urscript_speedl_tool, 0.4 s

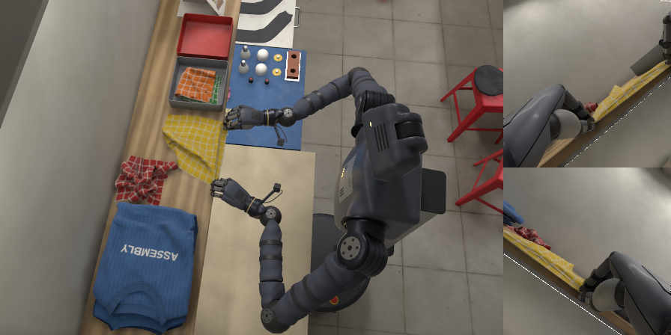R -70 1368 745, -82 57 -5, -57 -82 -6, 0, tips 13 39 125, 18 50 125, 2 48 126, -13 46 122, -27 49 109. L -99 1366 523, -69 59 41, 50 80 -32, 0, tips 13 -44 125, 17 -53 126, 3 -52 127, -12 -45 120, -27 -49 109. Base. Camera 1784, 1 92 39, 100 -1 0

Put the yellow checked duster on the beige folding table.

speedl(in_tool([0.001, 0.026, -0.042, 0.16, 0.05, -0.05]), a=5) # right
rq_move(255) # right
set_thumb([0.000, 0.000, 0.000]) # right
set_index([0.000, 0.000, 0.000]) # right
set_middle([0.000, 0.000, 0.000]) # right
set_ring([0.000, 0.000, 0.000]) # right
set_little([0.000, 0.000, 0.000]) # right
speedl(in_tool([0.012, -0.026, -0.042, -0.13, 0.01, -0.02]), a=5) # left
rq_move(255) # left
set_thumb([0.000, 0.000, 0.000]) # left
set_index([0.000, 0.000, 0.000]) # left
set_middle([0.000, 0.000, 0.000]) # left
set_ring([0.000, 0.000, 0.000]) # left
set_little([0.000, 0.000, 0.000]) # left
set_base([0.000, 0.000, 0.000])
